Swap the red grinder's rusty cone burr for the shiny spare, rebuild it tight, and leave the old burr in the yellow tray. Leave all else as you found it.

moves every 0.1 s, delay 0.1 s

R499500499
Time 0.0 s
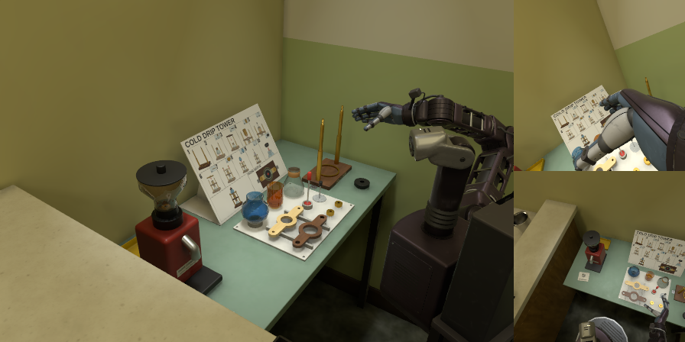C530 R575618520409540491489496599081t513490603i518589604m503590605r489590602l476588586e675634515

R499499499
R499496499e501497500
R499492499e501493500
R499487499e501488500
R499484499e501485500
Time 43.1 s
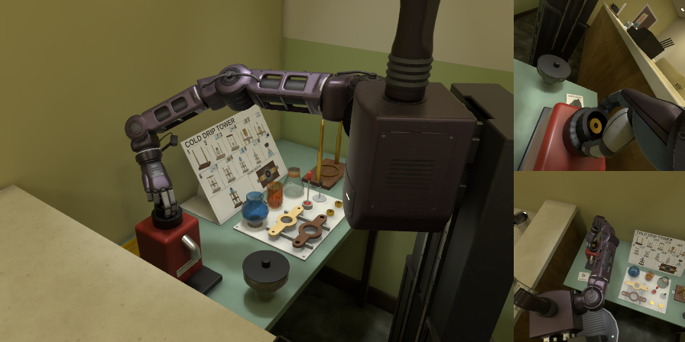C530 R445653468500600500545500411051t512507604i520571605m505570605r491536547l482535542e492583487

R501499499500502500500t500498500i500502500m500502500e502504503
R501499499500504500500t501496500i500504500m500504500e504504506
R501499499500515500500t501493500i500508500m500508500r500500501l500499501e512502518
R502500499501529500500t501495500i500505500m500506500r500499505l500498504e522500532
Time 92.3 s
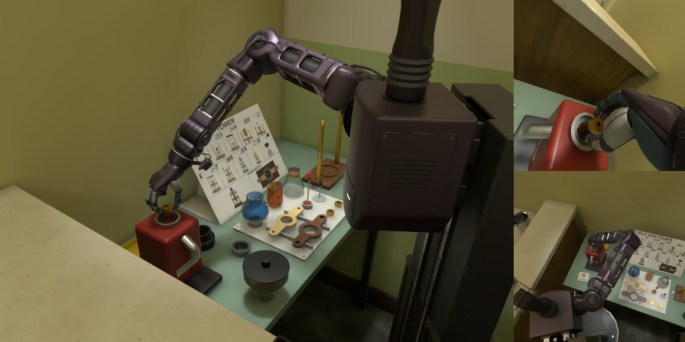C530 R446654468501600500410501456031t513518604i520561605m505561605r492534556l482533550e510568508

R500499499500516500500
R500499499500516500500
R501500499501525500500
R501500499501541500500
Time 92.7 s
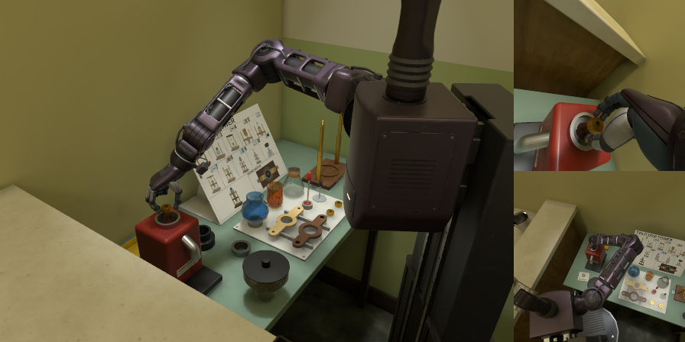C530 R446654469501600500403501477031t513518604i520561605m505561605r492534556l482533550e513574510

R500499499500553501500
R500499498500558501500e475509478
R500500498500558500500e467499468
R500500498501557499500
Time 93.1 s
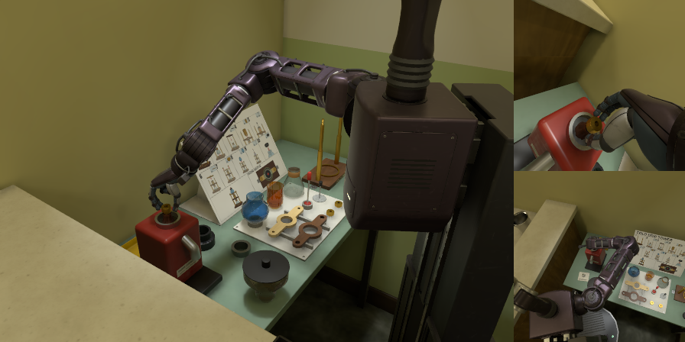C530 R446654469500600499408501539031t513518604i520561605m505561605r492534556l482533550e508580506

R501500499501558499500
R502500499501557499500
R500497500502558500500e467466440
R501498499501558500500e475478444
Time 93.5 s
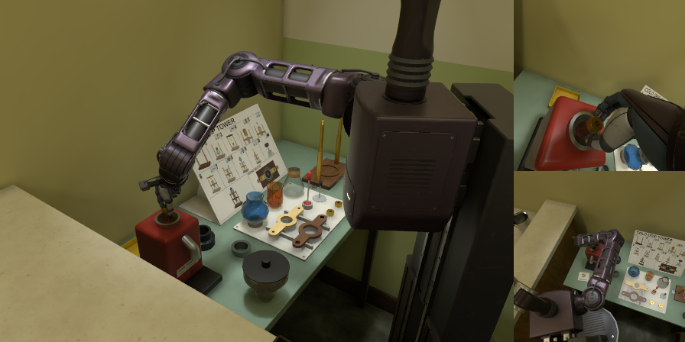C530 R446654469500600499463501593031t513518604i520561605m505561605r492534556l482533550e494575490

R500498499500553500500e482488452
R500498499500545500500e487495460
R500498499500529500500e493498474
hold
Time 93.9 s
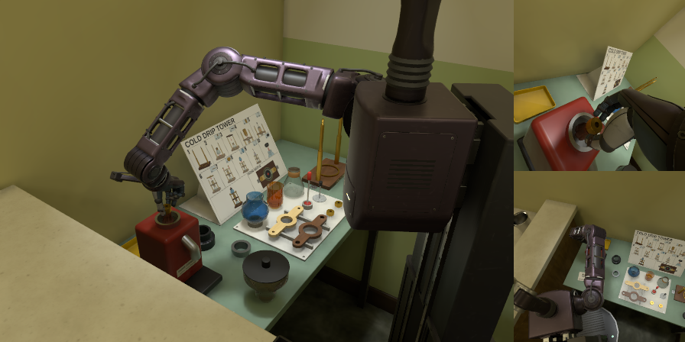C530 R446654469500600499533500594031t513518604i520561605m505561605r492534556l482533550e486569471

R501499499500503500500
hold
hold
hold
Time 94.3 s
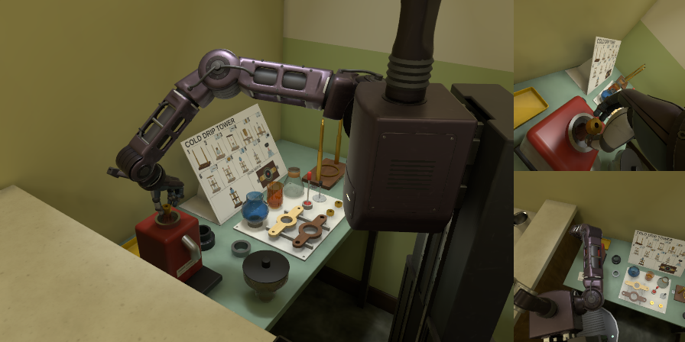C530 R446654469500600499544500590031t513518604i520561605m505561605r492534556l482533550e485569468

Rt500501500m501499500
R501499498t500505500i500496500m501495500
R501499498500499500500
R501499498500498500500t500505500i500496500m500495500
R501499499t500499500i500496500m500495500
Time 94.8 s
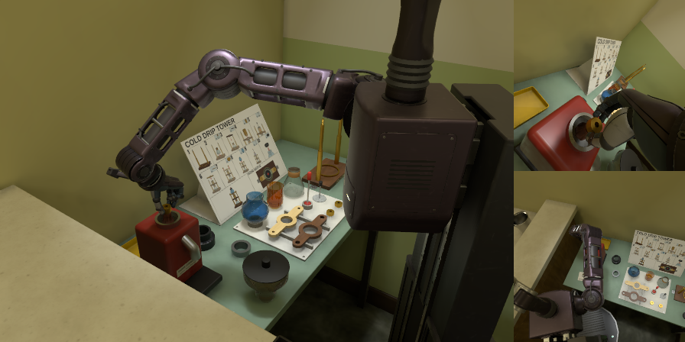C530 R446654469500600499543500590023t513521605i520557605m506557605r492534556l482533550e485569468

R501499499500498500500t500499500i500496500m500495500
R501499499500496500500i500495500m499500500
R501499499500486500500t500503499i500499499m500498499
R501499499501472501500t500509498i499497499m500496498r500500499l500500499
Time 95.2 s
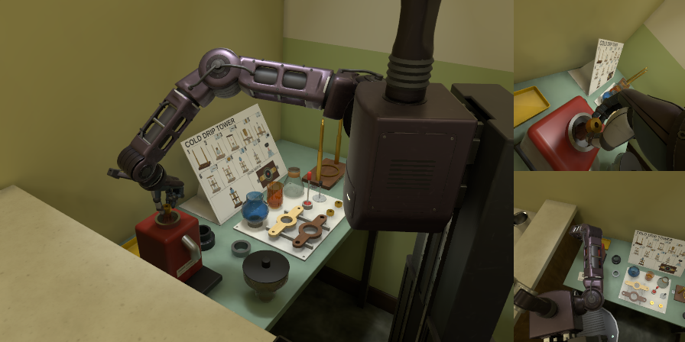C530 R446654469500600499539500592021t513520605i520554606m505554606r492534556l482533550e485568468

R501499499500458501500t501512497i499496498m500494497r500500497l500500498
R501499499500449500500i499494499l501500498e511485526
R501499499500443499500t500512497i499493498m499494498r500500497l501500498e516496542
R501500498500442500500t500513497i499492498l501500498e522510555
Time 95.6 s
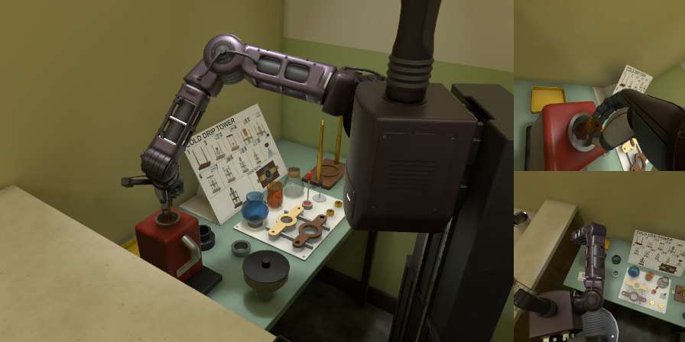C530 R446654469501600500481500598018t514523604i520555605m505553605r492534553l483533548e487563473

R501500498499442500500m500493498r500500498l500500498e529519561
R501499498499442501500t499513497r500500498l500500498e536526562
R501499498499443501500r500500498l500500498e542530559
R501499498500443501500t499512496r500500498e543530550
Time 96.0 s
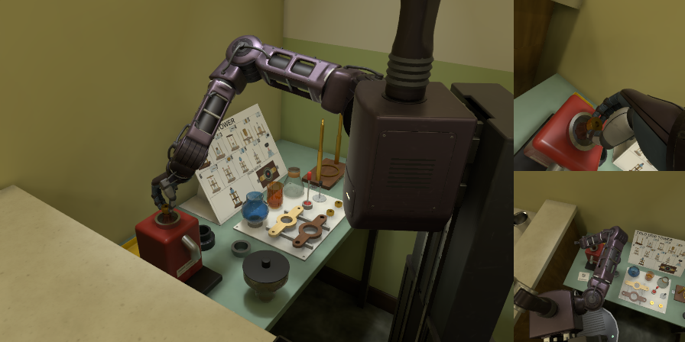C530 R446654469501600500417501555018t514524604i520555605m505554605r492533550l483533546e498568496

R501500499500442500500e538521537
R502500499500445500500
R502499498499458501500r499501499l500501499
R501499498499472501500
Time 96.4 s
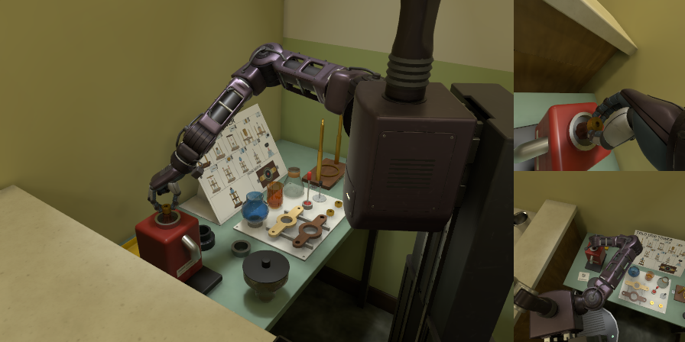C530 R446654469501600501402501482018t513524604i520555605m505554606r492533549l483533544e512576510

R502499498499481500500
R502500498500483499500e490481490
R502500498500483499500r500501499l500501499e487478486
R501499499500484500500
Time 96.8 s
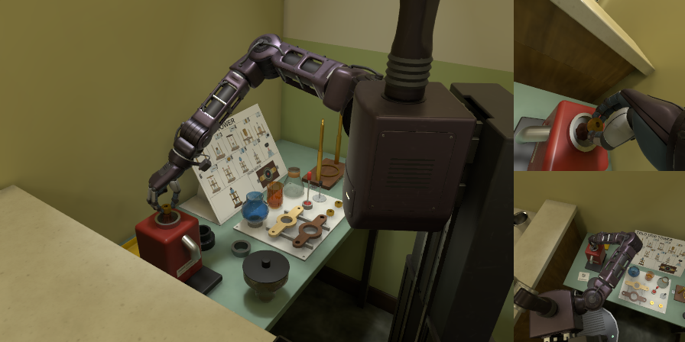C530 R446654469500600500411500455018t512524604i520554605m505554606r491534548l482534544e511570509

R501500499500482500500
R501500499500477500500
R502499500500471499500t502512497i500495498r500501499
R502499500500468499500t502513497i499494498
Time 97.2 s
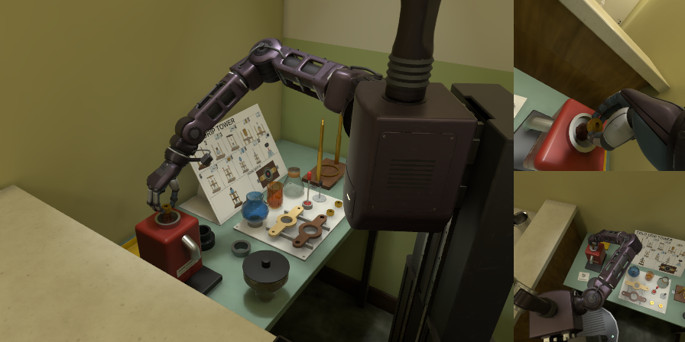C530 R445654469500600500427500432018t512523604i520554605m505553605r492535547l482535543e511573509

R502499499500461500500e494525494
R502499499500452500500t500512497
R502499499500444500500t500511497
R502500499500443500500t500512496m500492496e465513462
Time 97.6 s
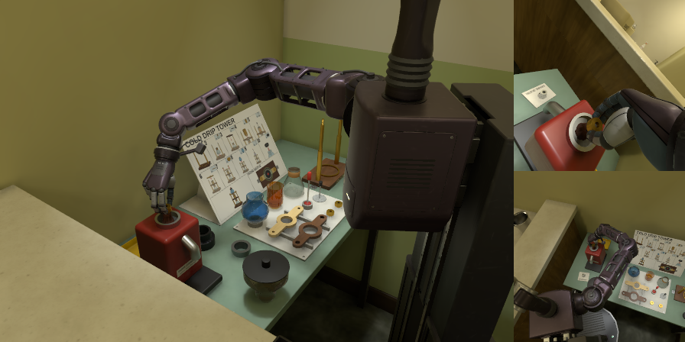C530 R445653469500600501476501403018t513523604i520554605m505553606r492536547l482535543e509584508

R502499498500453500500
R502499498500468500500
R503499499500478500500t500510498i500495499m500495498e483496478
R503500499500482500500t500509498i500496499m500496499e481483475
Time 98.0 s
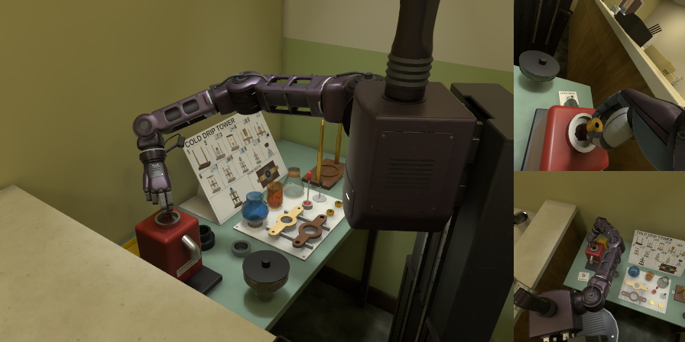C530 R445654468500600499532500405018t513523604i520553605m505552605r492536547l482535543e498589495

R502499500501488500500t500511497m500495498e484482479
R501498500t501513497i499496499
R501499500501499500500t501510498i499497499m500496498
hold
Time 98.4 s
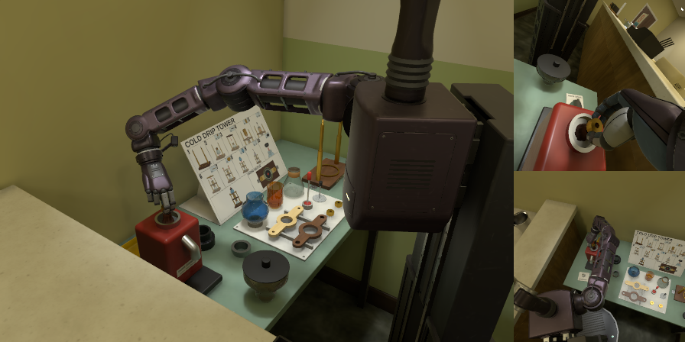C530 R446653468500600500545500411018t513522604i520553605m505553605r492536547l482535543e493583488

Rm500495498
Rt500506499i500497499m500496499
Rt500501500i500499500m500499500
R502499499500501500500t500498500i500501500m500501500
R501499499500502500500t500497500i500504500m500504500
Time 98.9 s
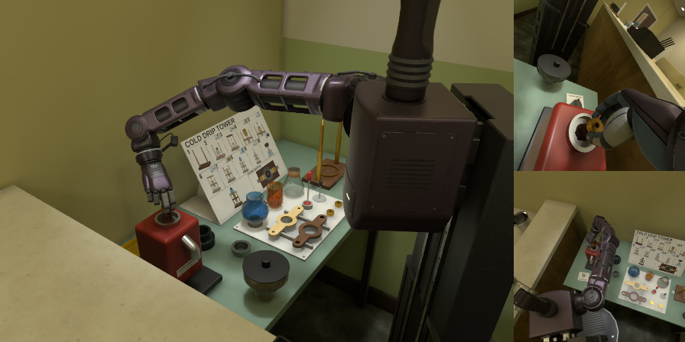C530 R446653469500600500545500411020t513522605i520554605m505554605r492536547l482535543e492583488

R501499499500506500500t500496500i500505500m500505500e505503508
R501500499500518500500
R502500499500532500500m500503500r500498502l500499502e524502535
R502499500500545500500i500501500r500498505l500499504
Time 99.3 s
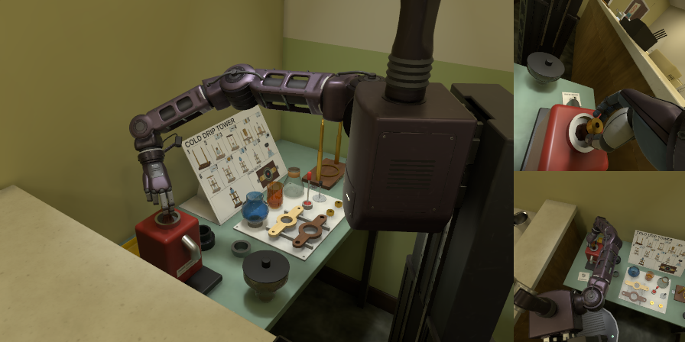C530 R446654469500600500530500405028t512518605i520559605m505559605r492536547l482535543e495584491

R501498500500553501500i500501500r500499504
R501498499500557501500e534488536
R501499498500554501500r500500502l501499503
R501499497499539500500
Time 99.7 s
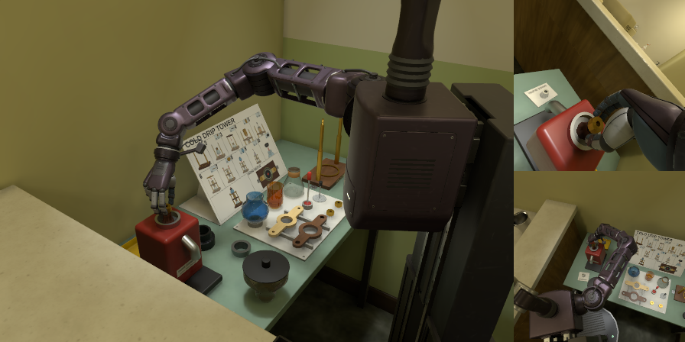C530 R446654469500600501460501408030t512518605i520560605m505560605r492534551l482534547e508581506

R500498497499526500500r500500502
R500499499500519500500r500500502l500500501
R500499499500517500500l500500501
R501500499500517500500r500500502
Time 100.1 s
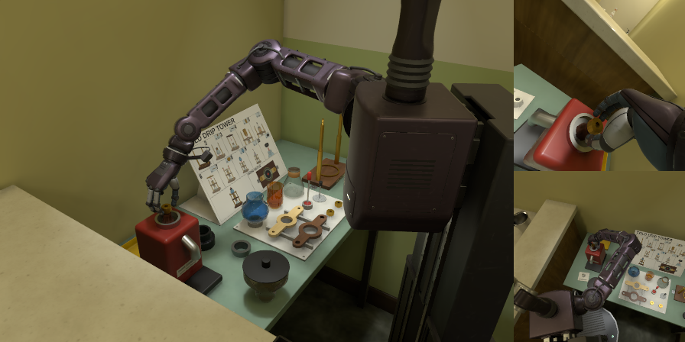C530 R446653469500600500430500429030t512517605i520560605m505560605r492534554l482533549e511574509

R501500499501517500500e492479490
R501499499501516500500e496486494
R502499498500516499500e502497501
R501500499499516500500
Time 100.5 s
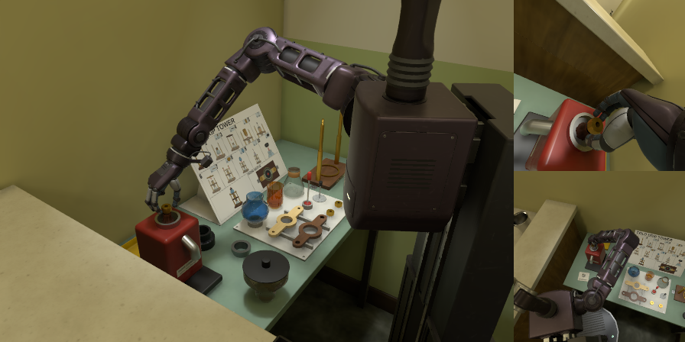C530 R446653468500600501416501446030t512517605i520560605m505560605r492534555l482533550e508566506

R500500500500516500500
R500499500500516501500
R500499499500515500500
R500499499500515500500
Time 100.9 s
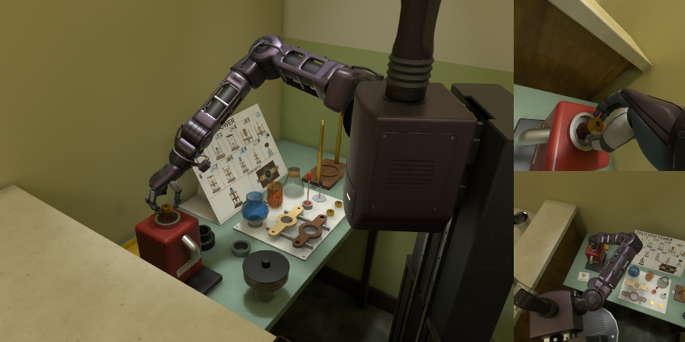C530 R446654469500600500406500466030t512517605i520560605m505560605r492534555l482533550e511571509

R501499499501518500500
R501500499501532500500
R501500499500547500500
R500499498500555501500
